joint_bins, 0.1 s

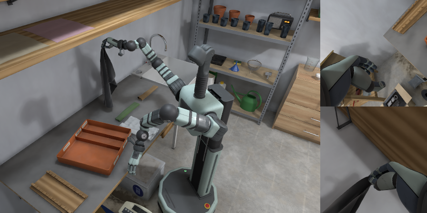R joints 152 87 83 95 64 44 -78, 456 -616 1393, 61 -50 -62, 47 -40 79, 0, tips 15 44 100, 18 48 105, 4 43 104, -10 41 103. L joints 123 -9 41 101 70 -1 55, 512 117 978, 7 10 -99, -69 -71 -12, 40, tips 12 -13 105, 18 -65 105, 3 -65 106, -11 -66 102. Torso joints 783. Base. Camera 712 861 2039, -34 -71 -62, -91 41 3

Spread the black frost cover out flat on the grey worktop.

128 128 128 128 128 128 128 0 128 128 128 128 128 128 128 128 128 128 128 128 128 128 128 128 128 128 128 126 128 128 128 128 128 128 128 128 128 128 128 128 128 128 128 128
